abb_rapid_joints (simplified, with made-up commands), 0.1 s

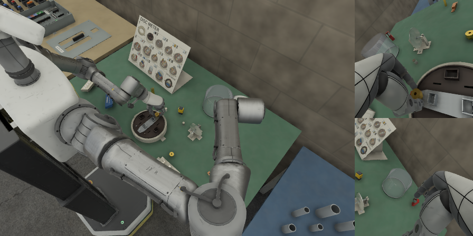R joints 32 105 -41 126 93 -37 7, 524 -440 312, 0 0 -100, 87 50 0, 54, tips 11 2 134, 16 99 135, 7 47 80, -11 43 71. L joints 34 23 -74 120 14 -73 43, 429 -80 68, 0 1 -100, -63 77 0, 11, tips 15 -31 134, 17 -70 135, 7 -47 80, -11 -44 71. Torso joints 872. Base. Camera 28 -598 1044, 40 36 -84, 68 -73 1
T_ROB_R: MoveAbsJ [32.4,105.3,-41.2,126.0,93.2,-36.9,7.4], v10, fine, tool0;
T_ROB_R: g_MoveTo 54.3;
T_ROB_R: Set_thumb [10.7,2.4,133.6];
T_ROB_R: Set_index [16.4,99.2,135.4];
T_ROB_R: Set_middle [6.9,46.7,80.2];
T_ROB_R: Set_ring [-10.8,43.4,70.9];
T_ROB_L: MoveAbsJ [34.2,23.5,-74.5,120.3,14.2,-73.2,43.0], v10, fine, tool0;
T_ROB_L: g_MoveTo 11.2;
T_ROB_L: Set_thumb [15.3,-30.9,134.4];
T_ROB_L: Set_index [16.6,-69.9,135.1];
T_ROB_L: Set_middle [7.0,-46.8,79.7];
T_ROB_L: Set_ring [-10.6,-43.6,70.8];
Set_torso [872.1];
Set_base [0.0,0.0,0.0];

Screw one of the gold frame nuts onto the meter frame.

T_ROB_R: MoveAbsJ [32.3,105.5,-41.3,126.0,93.4,-36.6,7.1], v20, fine, tool0;
T_ROB_R: g_MoveTo 54.5;
T_ROB_R: Set_thumb [10.7,2.3,133.6];
T_ROB_R: Set_index [16.4,99.3,135.4];
T_ROB_R: Set_middle [6.9,47.1,80.0];
T_ROB_R: Set_ring [-10.8,43.5,70.3];
T_ROB_L: MoveAbsJ [46.8,30.3,-79.7,118.7,38.8,-54.9,18.1], v600, fine, tool0;
T_ROB_L: g_MoveTo 0.0;
T_ROB_L: Set_thumb [16.3,-43.6,130.8];
T_ROB_L: Set_index [18.1,-58.3,131.6];
T_ROB_L: Set_middle [7.0,-46.8,77.7];
T_ROB_L: Set_ring [-10.6,-43.5,68.8];
